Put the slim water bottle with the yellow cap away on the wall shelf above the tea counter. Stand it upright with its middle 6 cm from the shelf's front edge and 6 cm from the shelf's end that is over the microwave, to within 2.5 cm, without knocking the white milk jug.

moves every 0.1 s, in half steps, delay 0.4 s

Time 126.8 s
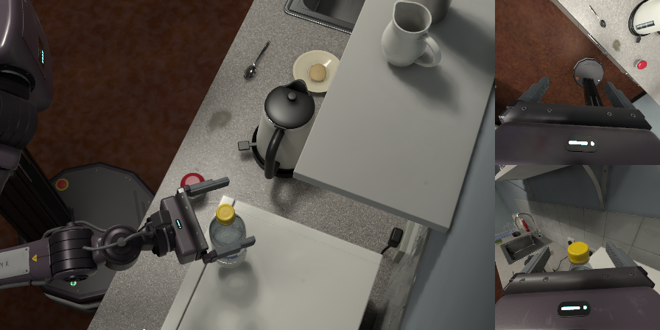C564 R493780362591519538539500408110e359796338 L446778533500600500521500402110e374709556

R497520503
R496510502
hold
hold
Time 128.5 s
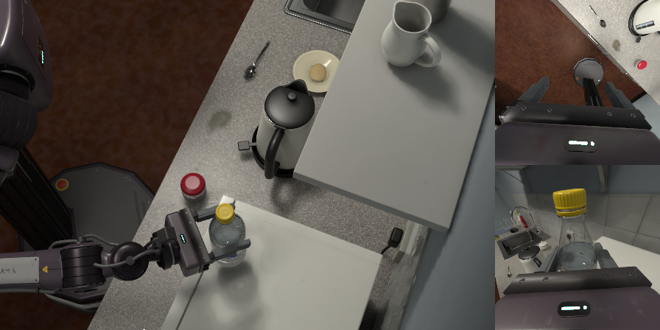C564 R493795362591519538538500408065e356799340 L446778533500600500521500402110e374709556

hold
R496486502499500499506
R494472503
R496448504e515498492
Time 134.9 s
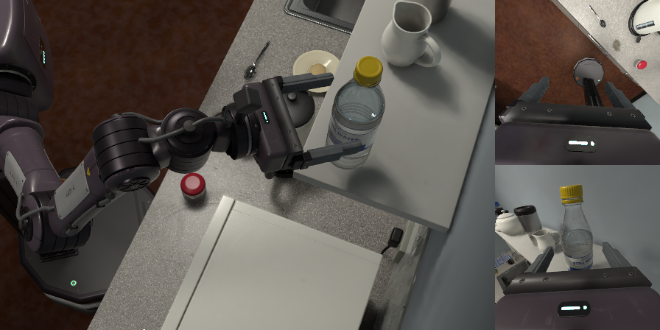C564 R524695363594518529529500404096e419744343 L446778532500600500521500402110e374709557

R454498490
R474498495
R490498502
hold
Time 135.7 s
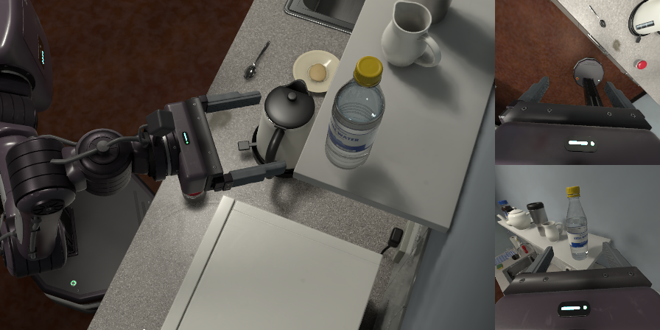C564 R505695357594518529529500404096e412749337 L446778533500600500521500402110e374709556

hold
hold
hold
hold
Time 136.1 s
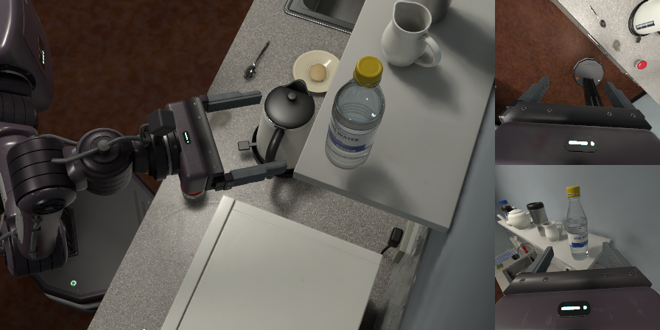C564 R505695358594518529529500404096e412749338 L446778533500600500521500402110e374709556

hold
hold
hold
hold
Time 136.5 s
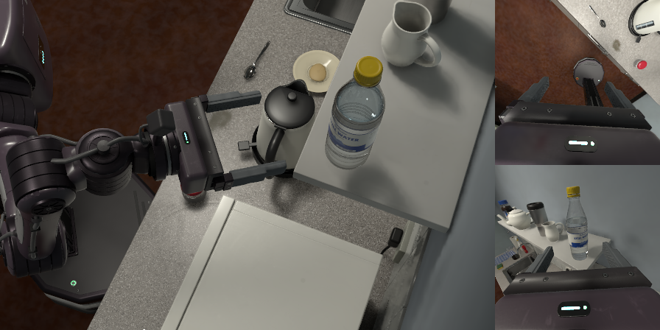C564 R505695357594518529529500404096e412749338 L446778533500600500521500402110e374709556

done
